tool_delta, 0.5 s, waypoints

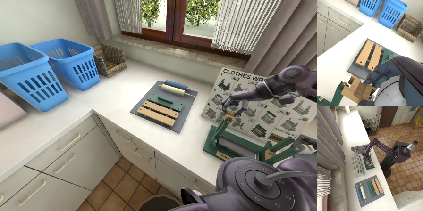R 293 360 302, -14 97 -22, -83 0 55, 20, tips 11 24 104, 20 56 105, 4 56 105, -8 36 47, -18 35 43. Base. Head -28 46. Camera 563, 0 72 69, 100 0 0

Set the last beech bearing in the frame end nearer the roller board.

R498500511500500500485t504527489i498485495m500486494r500500500l500500500
